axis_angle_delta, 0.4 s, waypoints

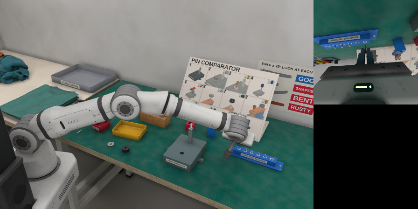R 273 -780 68, 64 -21 -74, 35 94 4, 5. Camera -673 -610 746, 86 16 -49, 18 -98 0

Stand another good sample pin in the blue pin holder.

position: 0.1 0.0 -0.7; gripper: 0.0
